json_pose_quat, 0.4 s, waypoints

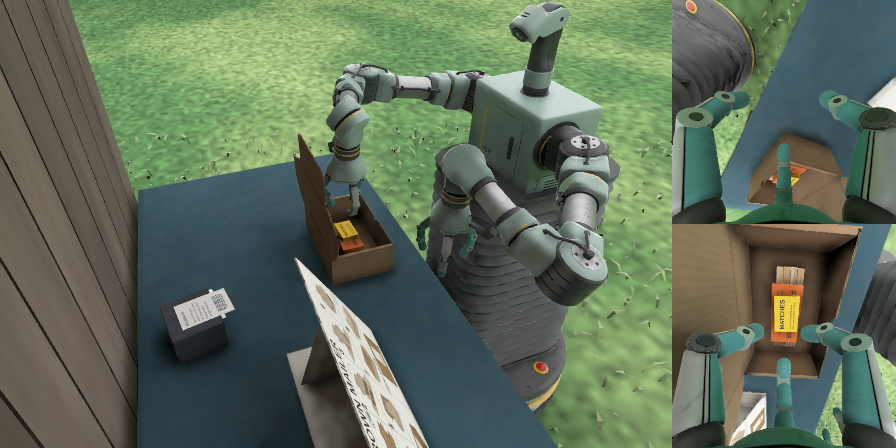R 528 -4 153, 1 -10 -99, -89 45 -5, 47, tips 0 -34 145, 26 15 144, -27 15 144. L 379 225 119, 7 -2 -100, 53 85 2, 88, tips 0 53 147, 45 -26 147, -44 -26 147. Base. Camera 858 941 853, -24 -76 -61, -94 33 -3
{"right": {"position": [0.528, -0.004, 0.153], "rotation": [0.023, 0.520, -0.853, 0.045], "gripper": 0.047, "thumb": [0.000, -0.034, 0.145], "index": [0.026, 0.015, 0.144], "middle": [-0.027, 0.015, 0.144]}, "left": {"position": [0.379, 0.225, 0.119], "rotation": [0.037, 0.275, 0.961, 0.000], "gripper": 0.088, "thumb": [0.000, 0.053, 0.147], "index": [0.045, -0.026, 0.147], "middle": [-0.044, -0.026, 0.147]}, "base": [0.000, 0.000, 0.000]}

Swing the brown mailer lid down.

{"right": {"position": [0.535, -0.013, 0.234], "rotation": [0.002, 0.578, -0.812, 0.076], "gripper": 0.048, "thumb": [0.000, -0.033, 0.146], "index": [0.026, 0.015, 0.146], "middle": [-0.025, 0.015, 0.146]}, "left": {"position": [0.443, 0.208, 0.187], "rotation": [0.108, 0.481, 0.870, 0.001], "gripper": 0.072, "thumb": [0.000, 0.045, 0.147], "index": [0.035, -0.020, 0.146], "middle": [-0.036, -0.020, 0.146]}}
